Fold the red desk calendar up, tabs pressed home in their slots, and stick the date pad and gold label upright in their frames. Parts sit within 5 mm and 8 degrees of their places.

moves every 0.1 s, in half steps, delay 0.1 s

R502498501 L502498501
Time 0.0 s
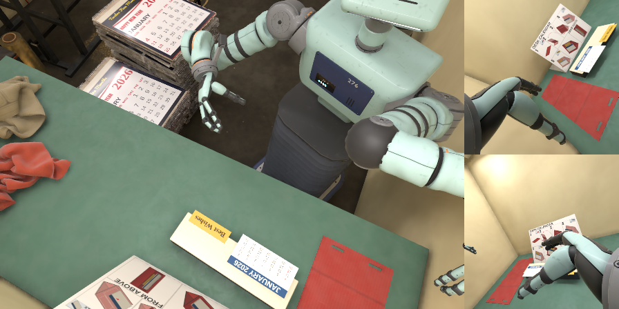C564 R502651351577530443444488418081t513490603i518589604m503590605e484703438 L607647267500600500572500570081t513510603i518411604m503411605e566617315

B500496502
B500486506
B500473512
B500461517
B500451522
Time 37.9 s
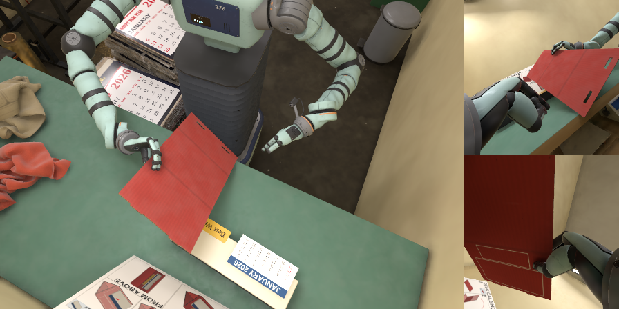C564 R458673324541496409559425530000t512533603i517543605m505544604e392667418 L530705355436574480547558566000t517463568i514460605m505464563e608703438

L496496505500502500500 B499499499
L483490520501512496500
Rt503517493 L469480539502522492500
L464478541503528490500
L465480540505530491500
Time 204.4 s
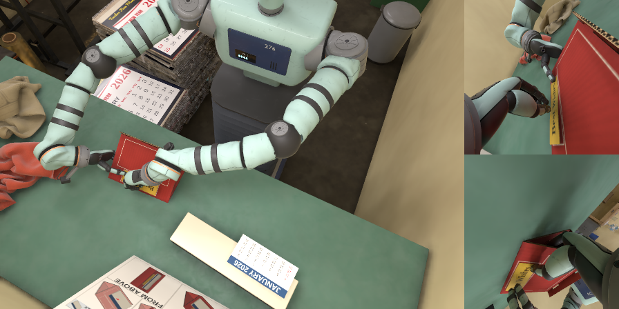C564 R423720342584533457525547585004t512527604i518539599m503549603e409669405 L436717329491600501599509510000t513463604i517451605m503455605e534658339

Rm501496500 L506500506i500504500
Rm501495500 L505502506i500505500
Rt506509497m501493499 L503504503
Rm500492498 L503504503t501491497i500506498m500504498
Rm500492497 L503504503t502480491i499512494m501507496
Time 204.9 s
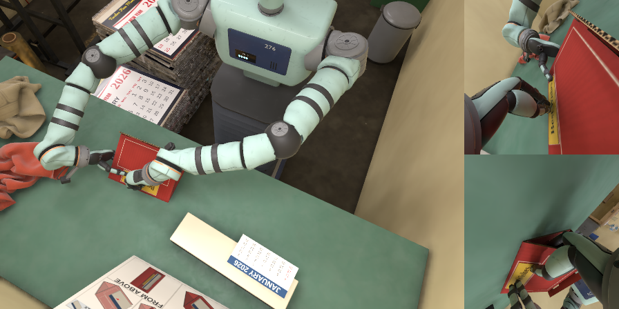C564 R423720342584533457525547585002t512526604i518538599m504544605e409669405 L436718330491600501599509510000t512464605i518455606m503457606e534658339

Rm500493495 L503506503t504471484i499518490m501510494
Rt506511497m500494495 L503506503t506466478i498522486m501512492
Rm499496496 L505506504
Rm499497496 L505506504
Li498520488
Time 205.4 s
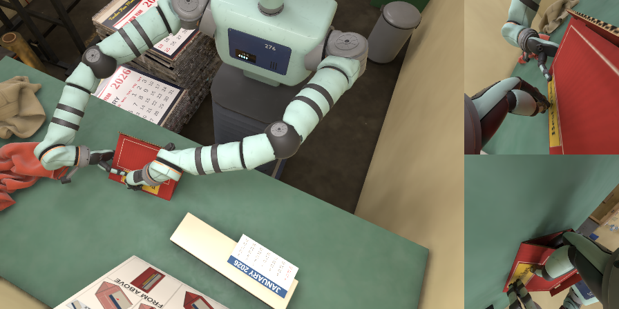C564 R423720342584533457525547585002t512526604i518538598m502544604e409669405 L436719330491600501599509510000t512456602i518458604m503459604e534659339

Rt506510497m502496496 Lt506472480
Rm502494496 Li498519489
Rm502493497 L506504502
Rm501492498 Lt505477486i498516492m501510495
Rm501491499 Lt503485491i499510495m501507497
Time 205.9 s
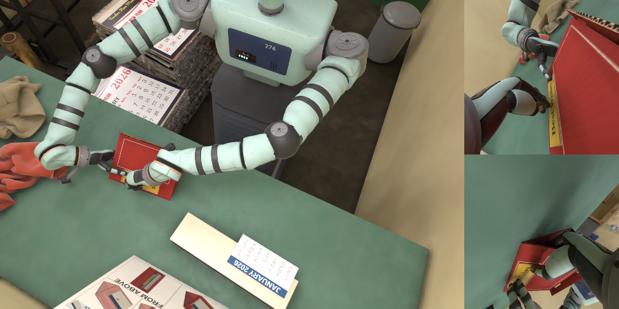C564 R423720342584533457525547585002t512527604i518538599m504544603e409669405 L436719330491600501599509510000t511455602i518458604m503459604e534659339

Lt502492495i500506498m500504498
Lt500500498i500500501m499502499
Rt507509498m499493496 L505494504t499504500i500497502m499500500
Rm498495495 L504484501
Rm498498496 L507480498500498500500
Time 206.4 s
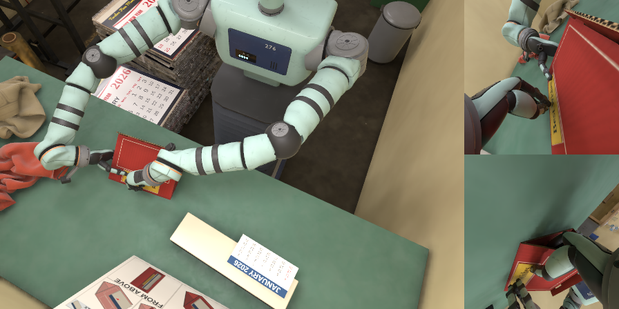C564 R423720342584533457525547585002t512526604i517537598m505542605e409669405 L436718330491600501599509510000t512459602i520456606m502460604e534659339

Rt507511497m498501497 L517480493500496500500
Rm499501497 L528486492500494500500t499501500
Rm501500498 L535494494500492500500e522478484
Rm502499500 L535500496500492500500
Rm502497502 L532502499500492500500
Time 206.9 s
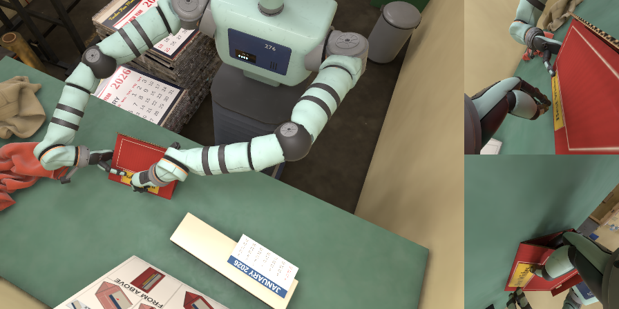C564 R423720342584533457525547585003t512526604i517537598m503545602e409669405 L442716328491600501598509515000t512460602i520455606m502460604e539653335

Rm502494501 L522506504
Rm501493500 L512508508
Rm501494500 L506508506
Rm499496498 L503508505
Rm498497497 L503508505
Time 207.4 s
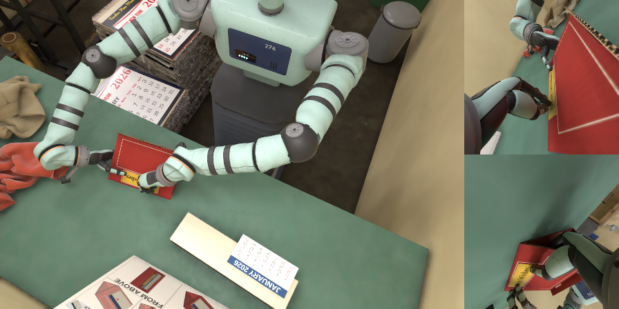C564 R423720342584533457525547585002t513526604i518538598m505543606e409669405 L445718328491600501598509518000t512460602i520456606m502460604e542651334

Rt506510497m498500497 L505510504
Rm498502497 L505512504
Rm498502497 L503512503499500498500
Rt506509498m499499497
Rm501496498 L505512506
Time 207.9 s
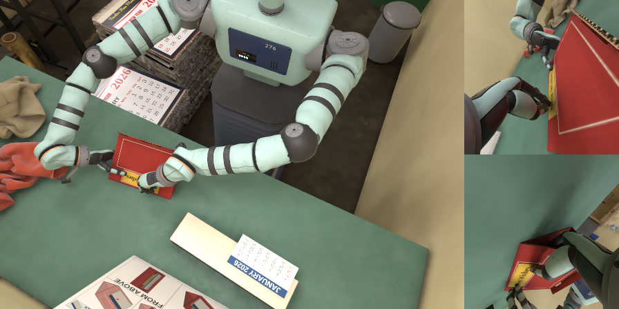C564 R423720342584533457525547585003t513526604i518538599m502547603e410669405 L445718328491600500598509518000t512460602i520456606m502460604e541652334

Rm503493499 L505512506
Rm503491500 Lm501500501
hold
Rm500491499
Rm499492497
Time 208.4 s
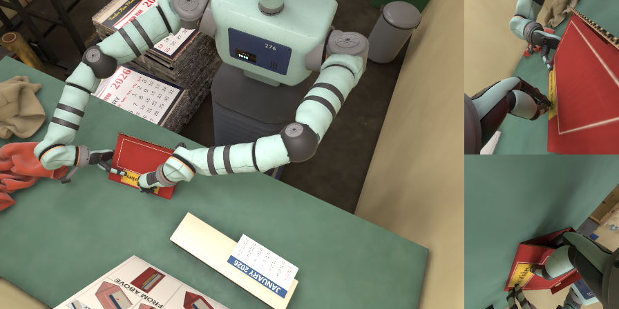C564 R423720342584533457525547585002t513526604i518538598m505543605e410669405 L445718328491600500598509519000t512460602i520456606m503460605e541652334

Rm499493495
Rt503510495i500500501m500499498
Rt499486500i500503503m501503499
Rt497475502i500504504m503505500 Lm499499500
Rt497471501i500505504m504507501
Rt497480499i500503501m503505501
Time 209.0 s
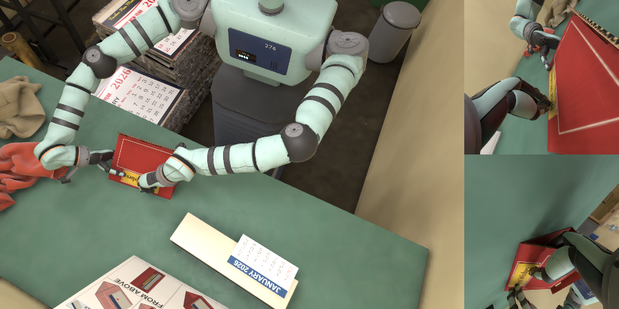C564 R423720342584533457525547585016t511515605i518541602m505546605e410669405 L445718328491600500598509519000t512460602i520456606m503460605e541652334

Rt499486498i500499500m499502501
Rt499493499m497499500
Rm497499499
Rm498499499
hold
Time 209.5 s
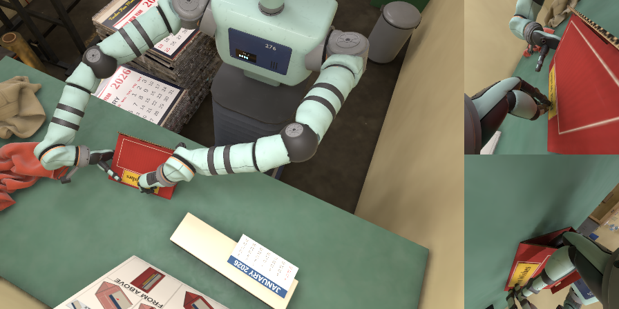C564 R423720342584533457525547585041t508492604i518542603m505550606e410669405 L445718328491600500598509519000t512460602i520456606m502460605e541652334

hold
hold
hold
R502496501t500501500
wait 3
L503498505t499502500i500499500m500499500
L503482503t499510501i501493501m500492501
